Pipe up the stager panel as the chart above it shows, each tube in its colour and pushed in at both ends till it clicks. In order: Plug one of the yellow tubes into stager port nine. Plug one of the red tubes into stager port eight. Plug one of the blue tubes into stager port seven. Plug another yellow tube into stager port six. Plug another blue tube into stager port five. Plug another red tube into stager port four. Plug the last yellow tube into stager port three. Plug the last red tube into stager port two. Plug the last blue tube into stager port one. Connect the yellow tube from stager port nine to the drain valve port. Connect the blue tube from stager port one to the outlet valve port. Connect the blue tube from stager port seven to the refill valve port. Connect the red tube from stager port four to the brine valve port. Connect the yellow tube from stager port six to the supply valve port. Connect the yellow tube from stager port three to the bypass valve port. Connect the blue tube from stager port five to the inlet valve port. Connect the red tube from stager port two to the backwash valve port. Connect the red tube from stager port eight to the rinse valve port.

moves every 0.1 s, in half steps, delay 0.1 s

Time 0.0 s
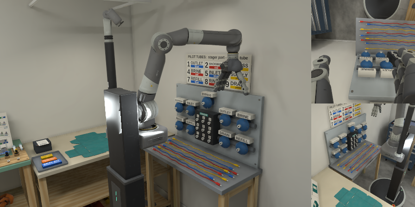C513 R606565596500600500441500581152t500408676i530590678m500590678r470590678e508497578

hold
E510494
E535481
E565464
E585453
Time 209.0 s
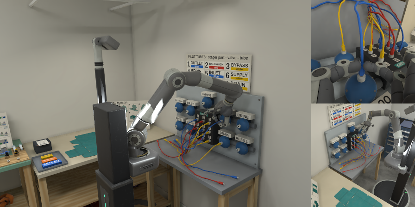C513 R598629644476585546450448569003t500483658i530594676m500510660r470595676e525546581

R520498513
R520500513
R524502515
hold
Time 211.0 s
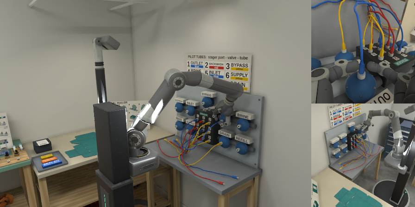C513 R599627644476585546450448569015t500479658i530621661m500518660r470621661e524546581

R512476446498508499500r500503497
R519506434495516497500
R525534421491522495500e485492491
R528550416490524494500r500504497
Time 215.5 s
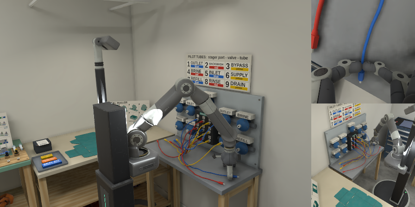C513 R607701594506600503524495597000t500487656i530619662m500507659r470618663e538558588

Ri500492506m500482488r500492506
Ri500492506r500492505
Ri500492505r500492505
Ri500492505r500492505
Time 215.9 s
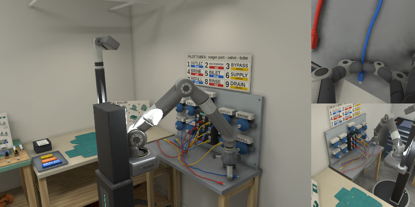C513 R607701595506600504524495597000t500488656i530615665m500506659r470611668e538558588

Ri500492505r500492505
R498502499i500492505r500492505
R498478499i500492505r500492505
R498452499496498502500i500492505m500481488r500492505
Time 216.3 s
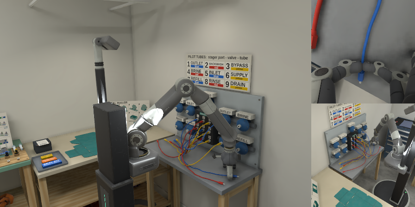C513 R607699595506600505524494597000t500488656i530608669m500507659r470605672e537557587

R498432503498490499500i500492505r500495503
R497426505502480497500i500492505
R497432505505472496500t500512494r500499500
R499440506505468496500i500496502
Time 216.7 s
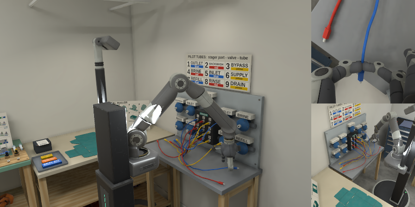C513 R607684595508599507510492599000t500488657i530600675m500506659r470600675e528549584

R497448508507466497500i500499500r500499500
R496454510507464497500t500512493m500480487r500497501
R499460509505464496500i500499500
R501468510505466496500i500498501r500496501
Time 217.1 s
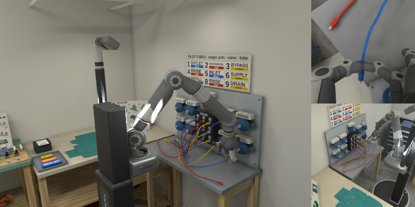C513 R606673598508599513482489598000t500488657i530598675m500507660r470597675e523545579

R501476510505466496500i500497501r500497501
R501482510505466496500i500497501
R502486513505466496500e499500490
R505492515505466496500e504504490
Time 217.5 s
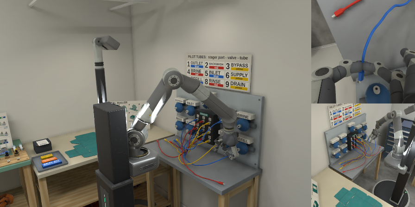C513 R606669600508598518460487590000t500488657i530595676m500507660r470595676e521544576

R513498517505472496500e512510491
R519502519504478498500
R526508523503488499500
R530512523501496498500
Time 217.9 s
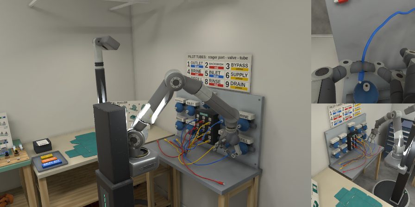C513 R610669605506597522442485580000t500488657i530594676m500507660r470594676e525547575

R519508514
R505502503
R500498500
hold
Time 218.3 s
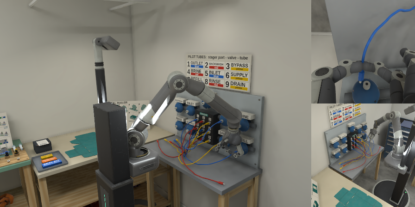C513 R613670607506597522441485580000t500488657i530594676m500507660r470594676e528549576

hold
hold
R503502514499494502500
R506504528498488503500
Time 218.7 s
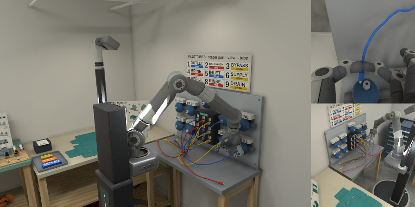C513 R613670608506597522440485579000t500488657i530594676m500507660r470594676e528549576

R506504528497488505500
R505504519498492503500
R504504512
R505504508500498500500
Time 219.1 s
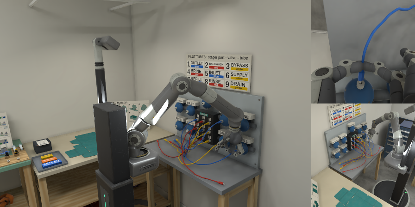C513 R614671612502598521435485575000t500488657i530594676m500507660r470594676e532552578

R506506506
R506506506
R506500506
R506492506
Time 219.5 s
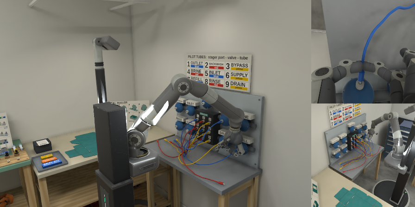C513 R615673614501598521435485574000t500488657i530594676m500507660r470594676e533553579

R507486504
R507486504
R509492508
R512498512
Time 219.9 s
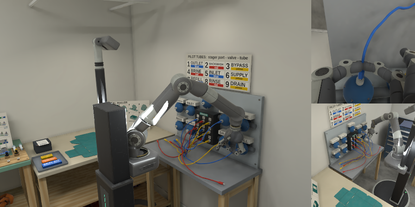C513 R616670614502598521435485575000t500488657i530594676m500507660r470594676e533552579

R515500514
R519498514
R518500516
R517502518
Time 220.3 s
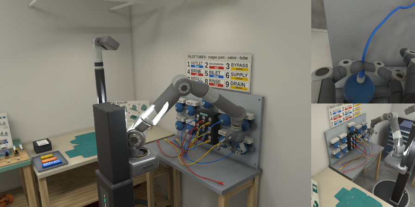C513 R618670615502598521435485575000t500488657i530594676m500507660r470594676e534554580

hold
hold
hold
hold
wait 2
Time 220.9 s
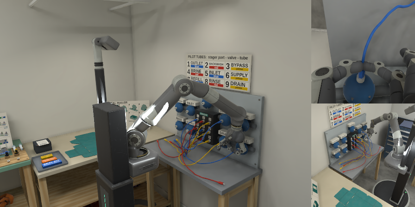C513 R619671616502598521435485575000t500489657i530594676m500507660r470594676e535554580

R502498504t500510494i500503499m500482488r500503499
R492496497t500503497i500515492m500493494r500514493
R494496499t500494501i500521487m500506499r500519489
Rt500492501i500524484m500511500r500521487
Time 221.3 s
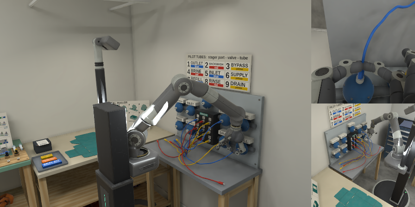C513 R617670615502598521435485575000t500488657i530602673m500507660r470602673e533553579

Rt500492501i500519487m500511500r500518487
Rt500493500i500512491r500512491
Rt500497500m500503500r500507494
hold
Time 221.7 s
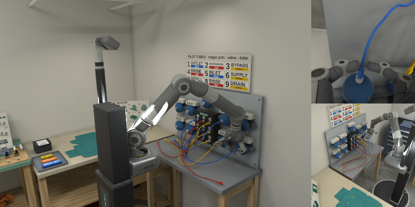C513 R617670615502598521435485574017t500479658i530624657m500519660r470623658e533553579

R499496497t500501500m500499500
R495476490
R488454481500502500500
R481450477500506500500
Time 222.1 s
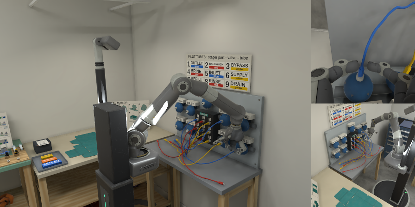C513 R616665613502598521435485575015t500480658i530625657m500518660r470624657e530550578

R479462473500510500500
R477484469497520501500
R472500466497528501500
R468510464498532499500
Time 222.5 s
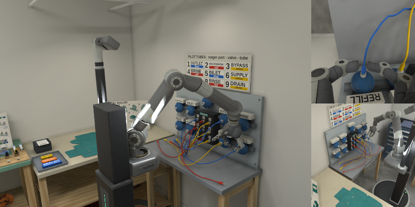C513 R612660607505598520445486582015t500480658i530625657m500518660r470624657e524546578

R468514461498536499500
R468514461498536499500
R466514460497534501500
R465514462497534501500
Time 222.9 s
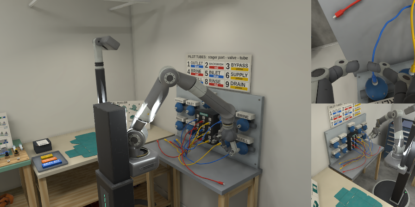C513 R603664597511598516472488595015t500480658i530625657m500518660r470624657e515540578

R468514461497536501500
R467516463497536501500
R467516463497534501500
R468516461497534501500
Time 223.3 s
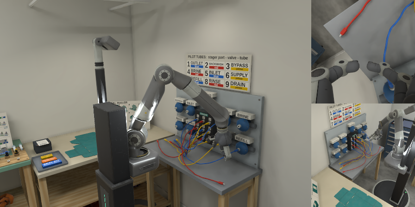C513 R596667589515598511500489599015t500480658i530625657m500518660r470624657e509537578

R469518462497534501500
R468522464497534501500
R470522465496536500500
R470522465496536500500
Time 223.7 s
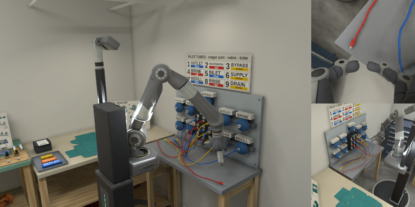C513 R589672580517598504527491596015t500480658i530625657m500518660r470624657e506536580

R471522468496534502500
R472524469496534502500
R474524470496532502500
R480520476497524501500
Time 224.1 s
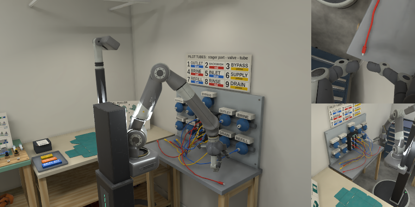C513 R583677573516599498552494585015t500480658i530625657m500518660r470624657e506536581

R486514484497516501500
R494506491497510501500
hold
hold
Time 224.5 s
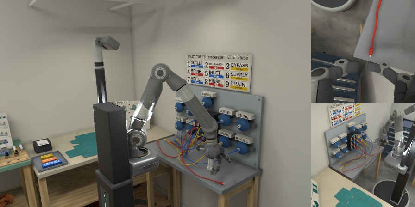C513 R581679570515599495559495581015t500480658i530625657m500518660r470624657e506536582

R502520508502508504500
R506540518505518508500
R510552530506526509500
R509556539509530508500
